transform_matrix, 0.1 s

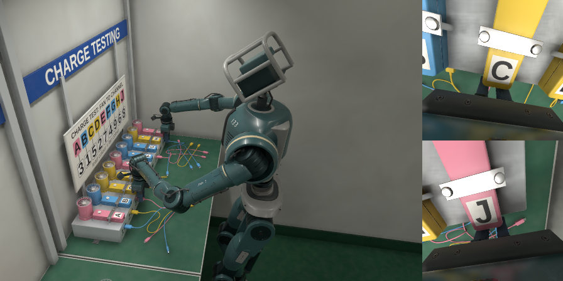R 510 -466 46, -3 0 -100, 0 -100 0, 15. L 506 50 46, -1 0 -100, 0 -100 0, 15. Base. Camera 116 1105 1068, 7 -84 -53, -99 -12 6
right matrix: 0.999 0.002 -0.034 0.510 0.002 -1.000 0.001 -0.466 -0.034 -0.001 -0.999 0.046; gripper: 0.015
left matrix: 1.000 0.005 -0.006 0.506 0.005 -1.000 -0.003 0.050 -0.006 0.003 -1.000 0.046; gripper: 0.015
base: 0.000 0.000 0.000

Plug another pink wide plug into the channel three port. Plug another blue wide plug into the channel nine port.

right matrix: 1.000 0.002 -0.022 0.526 0.002 -1.000 0.001 -0.466 -0.022 -0.001 -1.000 0.046; gripper: 0.000
left matrix: 1.000 0.005 0.004 0.521 0.005 -1.000 -0.005 0.049 0.004 0.005 -1.000 0.046; gripper: 0.000
